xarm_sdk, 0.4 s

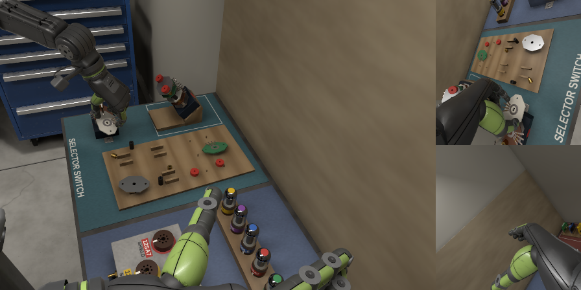R 448 -292 436, 82 55 -14, 57 -82 6, 96, tips 15 -12 123, 21 106 124, 4 106 125, -13 107 122, -28 104 102. L 372 330 77, -18 28 -94, -79 53 31, 25, tips 15 -19 125, 15 -74 126, 7 -43 65, -10 -41 58, -21 -40 53. Base. Camera 328 -418 684, 32 65 -69, 92 -37 9
right.set_servo_cartesian([447.9, -292.4, 436.3, 157.7, -81.5, 56.5])
right.set_gripper_position(850)
right.move_thumb(14.9, -12.0, 123.1)
right.move_index(21.1, 105.6, 124.2)
right.move_middle(3.9, 106.3, 125.3)
right.move_ring(-12.6, 106.7, 121.6)
right.move_little(-28.2, 104.4, 102.2)
left.set_servo_cartesian([372.3, 330.0, 76.7, 162.0, 7.6, -125.9])
left.set_gripper_position(220)
left.move_thumb(15.2, -18.9, 124.6)
left.move_index(14.7, -74.1, 125.6)
left.move_middle(6.5, -43.4, 65.4)
left.move_ring(-9.6, -41.1, 57.8)
left.move_little(-21.1, -40.2, 53.0)
base.move(0.0, 0.0, 0.0)

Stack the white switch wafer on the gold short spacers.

right.set_servo_cartesian([447.9, -292.3, 436.3, 157.5, -81.5, 56.7])
left.set_servo_cartesian([371.4, 331.6, 82.1, 170.6, 2.9, -125.1])
left.set_gripper_position(89)
left.move_thumb(16.0, -40.0, 119.5)
left.move_index(17.2, -53.8, 120.6)
left.move_middle(6.6, -44.4, 62.8)
left.move_ring(-10.5, -42.3, 56.1)
left.move_little(-21.2, -41.4, 51.4)
